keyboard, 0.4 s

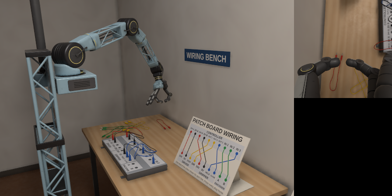R 104 537 1995, 16 92 -36, -92 1 -39, 15, tips 0 -20 158, 30 123 159, 0 18 160, -30 125 157. Base. Camera 765, -1 24 97, 100 5 0

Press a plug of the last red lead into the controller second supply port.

> d22 f3 w20 k11 q1 j1
